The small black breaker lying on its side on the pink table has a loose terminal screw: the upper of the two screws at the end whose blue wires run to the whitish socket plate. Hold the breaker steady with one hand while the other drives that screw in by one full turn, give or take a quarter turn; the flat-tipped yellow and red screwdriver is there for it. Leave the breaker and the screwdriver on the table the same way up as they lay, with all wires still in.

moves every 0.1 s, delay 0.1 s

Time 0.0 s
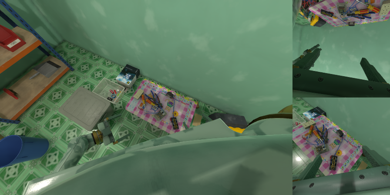C566 R571645276492568573589472537110e629560229 L471639270581537546455488589110e409592179

hold
R500502500 L500502500e496500502
R500507499e499506502 L500507500e489503505
R500514499e499512503 L500515499e484507507
R500521500499500500500e498517504 L500521499499500500500e484512508
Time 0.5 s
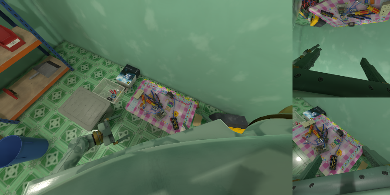C566 R571645275492568573589472537110e629559228 L471639269581537546455488589110e407590179

R500525500e497520504 L500525499e487516509
R500528499e496522504 L500527500e490518509
R500525499e496521504 L500525500e492518508
R500521500e497518504 L500522499e493517506
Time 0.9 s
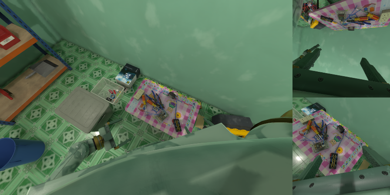C566 R573647269492569572589472537110e630557224 L473640263581538545455489589110e404587177

R500520500e498517505 L500520499e493517505
R500522500e497519505 L500522500e493518506
R501522500e497519505 L500522500e493518506
R500521500e497518505 L500521500e493517506
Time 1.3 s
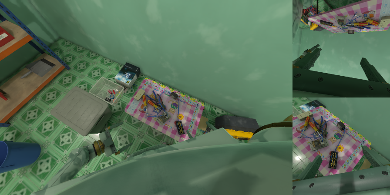C566 R574646264492569572589472537110e630555220 L474640257581538545455489589110e402584174

R500520500e497518505 L500520500e494517505
R500521500e497519505 L500520500e494517506
R500521500e497519505 L500521500e494517506
R500517501e497516506 L500517500501500500500e492515506
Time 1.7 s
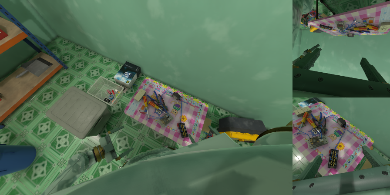C566 R576645258492569572589472537110e631553217 L476638252581538545455489589110e401581171

R500511501501500500500e499512506 L500510501e490511506
Le492505505
hold
hold
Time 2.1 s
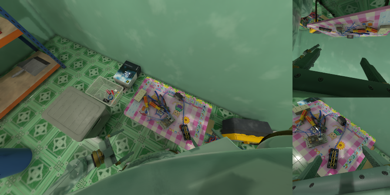C566 R577642255492568573589472537110e631551215 L477635248581537546455488589110e399579169

hold
hold
R484506512498497497491
R468512525496494494481
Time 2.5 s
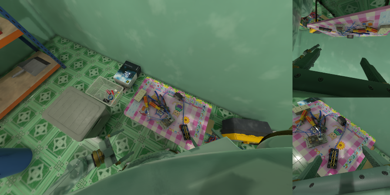C566 R577642255492569572588471537110e631551215 L477636248581537546455489589110e399579170

R460514531494493493500
R460514530494493493491
R460514529494493493500
R460514530494493493490
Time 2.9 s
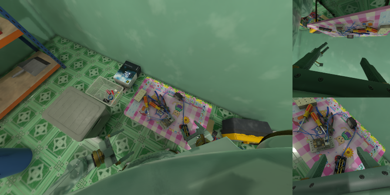C566 R560649268492574566581466548082e624566215 L477636248581537546455489589110e399579170

R461514530493493493500
R461514530493493493491
R461514530494493493500
R461514530494493493490
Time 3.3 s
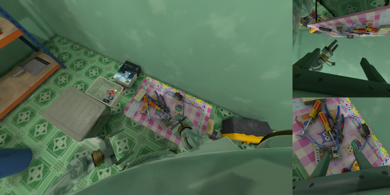C566 R543655281495581559572462558063e612584221 L477636248581537546455489589110e399579170

R460514529494493493500
R460513529494493493491
R461513530494493493500
R464512528494493494500
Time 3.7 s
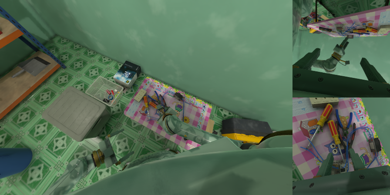C566 R527661294498586552561460568044e594598233 L477636248581537546455489589110e399579170

R477507518
R492502505498498499500
R500500499
hold
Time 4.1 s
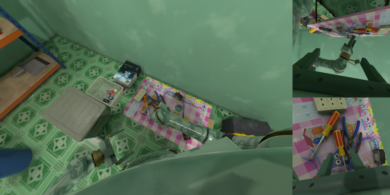C566 R519664300500588547555461574044e583603242 L477636248581537546455489589110e399580170

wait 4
R501500499
hold
hold
hold
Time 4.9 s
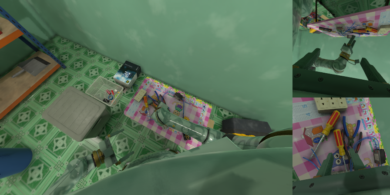C566 R519664300499588547555461574044e583603242 L477636248581537546455489589110e399580170

R499515507500500500497
R497529514500499500500
R496531516500499500497
R498526513500499501497
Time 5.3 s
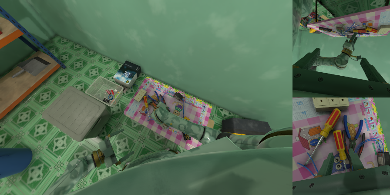C566 R518673304500588547554461574040e579604244 L477636248581537546455489589110e399579170

R499520510
R500515508e494500508
R499508504
hold
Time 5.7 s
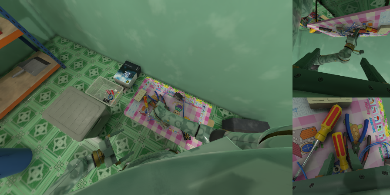C566 R518680308499588547554461574038e576604247 L477636248581537546455489589110e399580170

R500502501501500500462
hold
hold
hold
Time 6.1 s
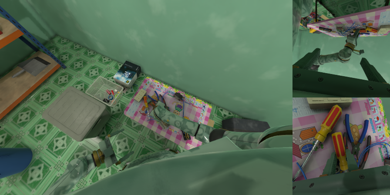C566 R518680308499588548554460574025e576604247 L477636248581537546455489589110e399580170

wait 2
R500492501504500506500 L502498509506505502496
R498482502508500511500 L505496519511511504492
R493477504508500512500 L506494523514513505500
R486478507507500509500 L506495522514513504495
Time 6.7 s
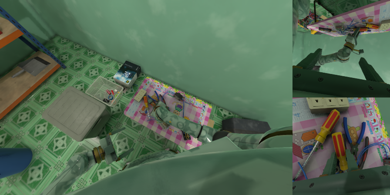C566 R517676308492585552557461572025e580603244 L478635252583536543462480590102e399582173

R479481513505500506500 L506495522514513504500
R474481516 L505495523513513505496
R477473513502500503500 L505495522513513505500
R485464508503499504500 L505496522513513504496
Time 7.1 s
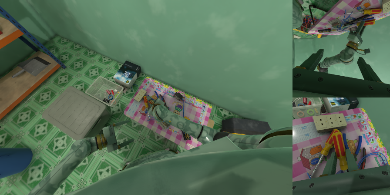C566 R508667314484580558561462569025e577604245 L481633263589534532484458589093e400589187

R492460504504498505500 L506495522514513504500
R497461501504496506500 L506495522514513505496
R500468497504492507500 L505496522513513505500
R501475494504488508500 L505496522513513505495
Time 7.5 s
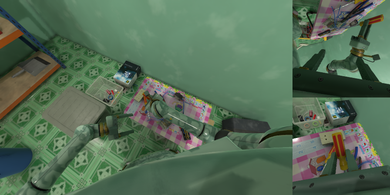C566 R505653315477576561562463569025e580603246 L483632271591533523501442581085e402592196

R502482492503486508500 L505496521513513504500
R503484490503485509500 L505495522514513504496
R503484490504484509500 L505496522514513505500
R503484489504484509500e536478517 L505496522513512505496
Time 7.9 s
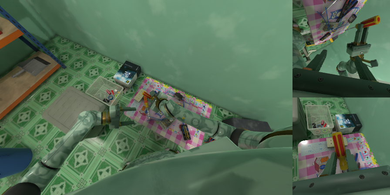C566 R506644312457569558552466579025e594598247 L485630280593536512519428566076e404595209

R503484489504484509500e537472529 L505496522513512505500
R503486489503485509500e533469533 L505496522513513504496
R503491493501490506500e520478523 L505496522514513504500
L504496522514513505495
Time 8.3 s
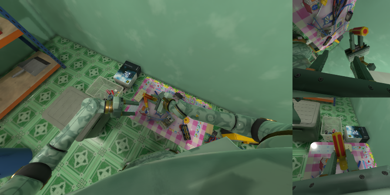C566 R507638308437559550538467586025e608588256 L487629290592540502535418546068e408595223

R500500499500499500500 L504497522514512505500
R500500500 L504497522513512505496
L504497522513513505500
L504496523514513505496
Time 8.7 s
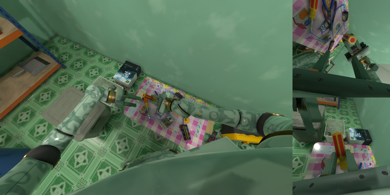C566 R507637307434558548535467588025e610585259 L489628299589546494546414521059e413593236

L504496523514513505500
L504497521513511504500
L503498513508507503500
hold
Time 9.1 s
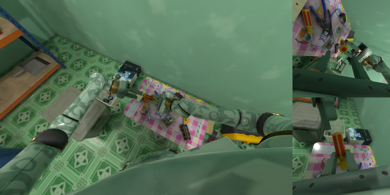C566 R507637307434558548535467588025e610585259 L491626309584553488553415495055e419589248

hold
hold
L511504500496499500494
L522509500493498500493
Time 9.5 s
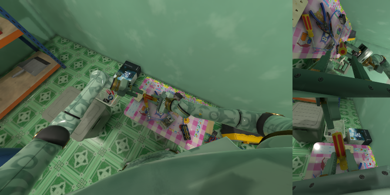C566 R507637307434558548535467588025e610585259 L491626310583555487554416492055e421588250

L525511499494498500500
L521512497
L519511496
L517510496
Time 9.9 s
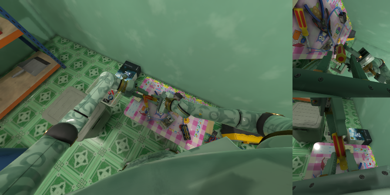C566 R507637307434558548535467588025e610585259 L500631309583553485554416499048e427589252

L510506498
L503502499500500500497
L500499500500500500497
L500499500500500500460
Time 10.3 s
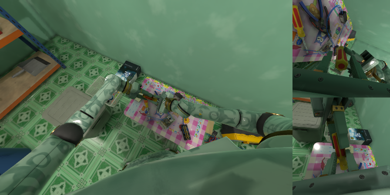C566 R507637307434558548535467588025e610585259 L505634308583553485554416499045e430590252

L500499500500500500460
L500499499500500500490
L500499499500500500490
L500499499500500500490
hold
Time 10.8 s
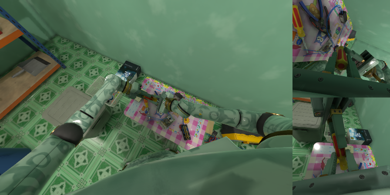C566 R507637307434558548535467588025e610585259 L505634308583554485554416499025e430590252

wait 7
R500499500500500500523
hold
hold
hold
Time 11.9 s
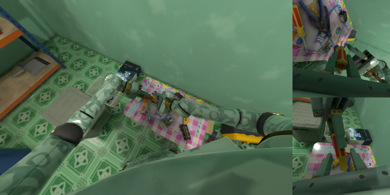C566 R507637307434558548535467588048e610585259 L505634308583554484554416499025e430590252

R506494495e508493501
R517483486e521478504
R527477482e530467506 L502495500504502502500
R530479484500501501503e529465504 L505488501509506505500
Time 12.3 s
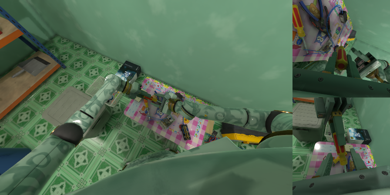C566 R512633304434558548535467588048e614582260 L505634308583554484554416499025e430590252

R531490490498502501500 L507485502513508507500
R533502498497503502500 L508483503515509507500
R535514506496504503500 L508483503515509507500
R537523511495506503500 L508482503514509507500
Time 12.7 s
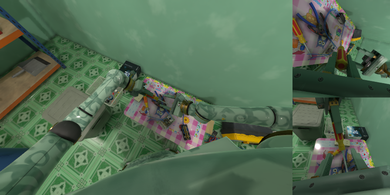C566 R526630301435558548539471587051e625568259 L507628309575564487561424477025e429588254

R537526514495507503500 L508482503514509507500
R537528515495507503500e504499487 L508482503515509507500
R537528515494506503503e501503485 L508483503515509507500
R538528516494507503500e498509480 L508483503514509507500
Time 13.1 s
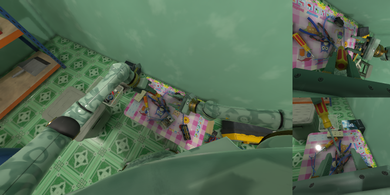C566 R541642307437559550548480585053e628565253 L511621311567574493563438454025e429585258

R539528515495507503500 L507482504514509507500
R539528515495507503500 L507482504514509507500
R538528515494507503500e489518483 L508482504515509507500
R537527515495507503500 L508482503515509507500
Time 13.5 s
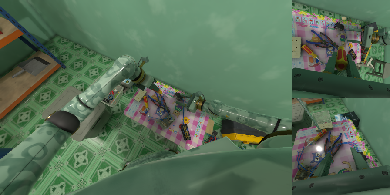C566 R558654313438560551557490582054e626570245 L514614312558581501561457434025e430581262

R538528514495507503500 L508482504514509507500
R538528515495507503500e482522497 L508482504514509508500
R529521512496506502500e485517501 L508481504515509508500
R514510505e493508501 L508481504515509507500
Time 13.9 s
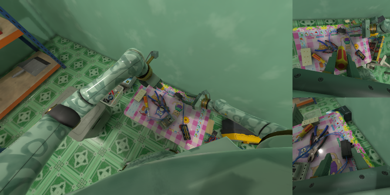C566 R574667320440561552565500576054e617581241 L518606314549586513554482418025e433575267

R503501501e499501501 L508482504514509507500
Re501500501 L508481504514509507500
L506485503512507506500
L503492501
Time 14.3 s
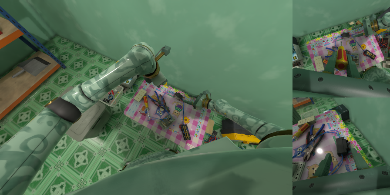C566 R575667320441561552566500575054e617582241 L520599316543587524545502411025e435572270

R500499500499500500500
hold
hold
hold
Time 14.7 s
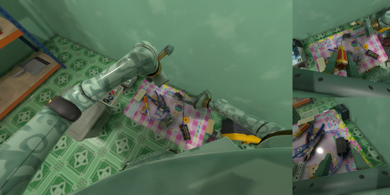C566 R575667320441562552566500575054e618581242 L521598316542587526544505410025e436571271

hold
hold
R499499500
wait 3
R496513504501500500497
R492526508501501500496
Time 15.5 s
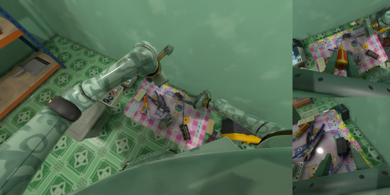C566 R575667320441562552566500575054e618581242 L521598316542587526544505410025e436571271

R491528508500501500500
R494523506
R496518504
R496514503
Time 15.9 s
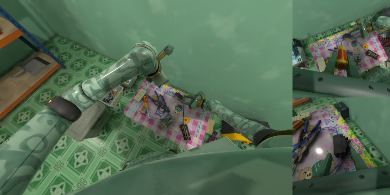C566 R571678323441561552566500575050e608590246 L521598316542587526544505410025e436571271

R498507502
hold
hold
R500500499500500500492
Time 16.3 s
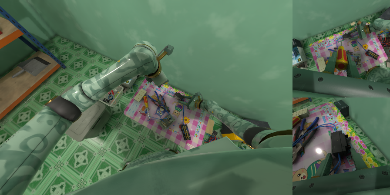C566 R570681324441561552566500575050e603593248 L521598316542587526544505410025e436571271

hold
hold
R500500500
R500500500500500500496
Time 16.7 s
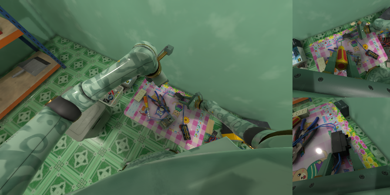C566 R570681324441561553566500575042e603593248 L521598316542587526544505410025e436571271

hold
R500500500500500500495
hold
R500500500500501500490
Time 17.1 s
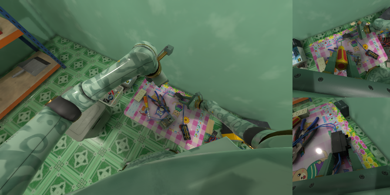C566 R570681324441561553566500575039e603593248 L521598316542587526544505410025e436571271

R500500500500501500490
R500500499500500500490
hold
hold
R499496500503502496500
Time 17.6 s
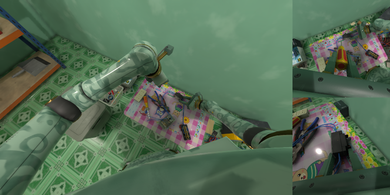C566 R570681324441561553567500574038e603593247 L521598316542587526544505410025e436571271

R498493500507504493500
R498490500510505491500
R498489499510505491500
R498488498511505490500
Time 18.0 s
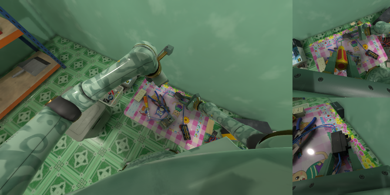C566 R570679324451561562570486570038e604593242 L521598316542587526544505410025e436571271

R498488498511505490500
R498489498511504489500
R498489498512504488500
R499489498512504488500
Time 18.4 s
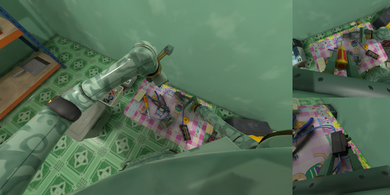C566 R569674323464558573570464562038e601594231 L521598316542587526544505410025e436571271

R499488497511504488500
R499488497511504488500
R499489497511504488500
R500494497507503492500
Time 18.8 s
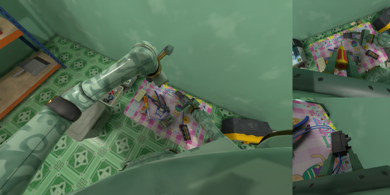C566 R568670323478550584565443551038e589598220 L521598316542587526544505410025e436571271

hold
hold
hold
hold
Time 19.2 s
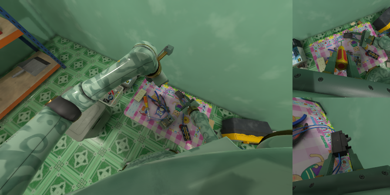C566 R568669322482548586563438547038e579600216 L521598316542587526544505410025e436571271

hold
hold
hold
hold
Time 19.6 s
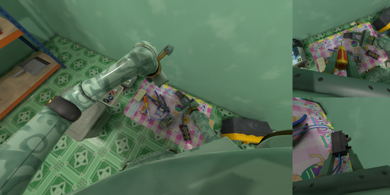C566 R568669322482548586563438547038e579600216 L521598316542587526544505410025e436571271

hold
hold
hold
hold
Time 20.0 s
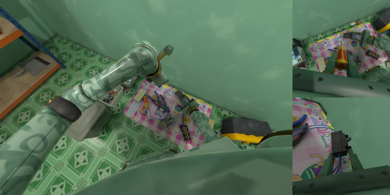C566 R568669322482548586563438547038e579600216 L521598316542587526544505410025e436571271

hold
R499502501496498506500 L494502487
R498506502491497511500 L488505474e483512488
R499509501489496513500 L485506467e479514485
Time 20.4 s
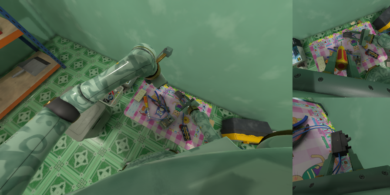C566 R568670322478550584565443551038e582599217 L519599313542587526544506410025e434572270

R499509501488495513500 L484506467e479512485
R500509501488495513500 L484507467
R500508501488495513500 L484507467
R500509501488495512500 L484506467
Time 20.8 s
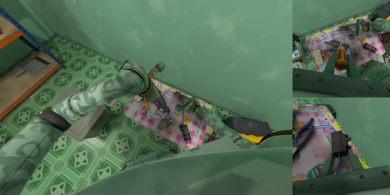C566 R568675323463558573570466563038e600595229 L512602300542587526544506410025e425577264

R500509502489495512500 L484506467
R499509502489495511500 L485507467
R499509501489495510500 L486506470
R501509502491496508500 L491504480
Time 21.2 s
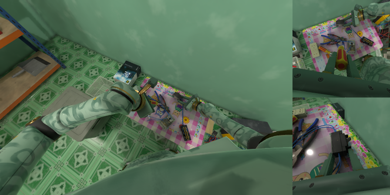C566 R567679324447562558569492572038e605592243 L505605285542587526544506410025e415582255

R501508501494497506500
R500505501497498503500 L500500498500501500500
hold
hold
